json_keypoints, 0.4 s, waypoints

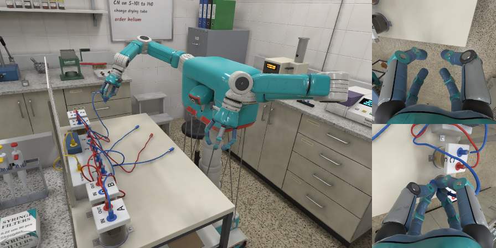R 529 -272 197, 50 22 -84, 69 -68 23, 3, tips 0 -2 120, 14 0 121, 0 14 121, -6 0 122. L 325 441 244, 31 1 -95, -67 -70 -22, 34, tips 0 24 123, 23 0 123, 0 -24 123, -23 0 123. Base. Camera 760 979 649, -45 -78 -44, -87 49 4
{"right": {"points": [469.6, -298.0, 297.4, 521.3, -264.1, 193.9, 537.3, -280.0, 199.2], "thumb": [0.0, -2.1, 120.1], "index": [13.8, 0.0, 121.3], "middle": [0.0, 14.5, 121.3], "ring": [-5.7, 0.0, 122.4]}, "left": {"points": [287.9, 439.6, 358.1, 306.4, 421.5, 237.9, 342.9, 459.6, 249.9], "thumb": [0.0, 23.9, 123.3], "index": [23.4, 0.0, 122.8], "middle": [0.0, -23.6, 122.7], "ring": [-23.2, 0.0, 123.1]}, "base": [0.0, 0.0, 0.000]}

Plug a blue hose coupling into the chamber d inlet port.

{"right": {"points": [551.6, -345.8, 277.0, 623.1, -320.4, 183.5, 636.6, -332.0, 192.8], "thumb": [0.0, 26.9, 90.1], "index": [-26.2, 1.0, 77.3], "middle": [-1.0, -26.5, 76.3], "ring": [36.3, 0.0, 67.9]}, "left": {"points": [286.6, 439.6, 358.0, 306.2, 421.7, 237.9, 342.3, 459.4, 250.1], "index": [23.3, 0.0, 122.8], "middle": [0.0, -23.9, 122.9], "ring": [-23.6, 0.0, 123.2]}, "base": [0.5, 0.0, 0.000]}
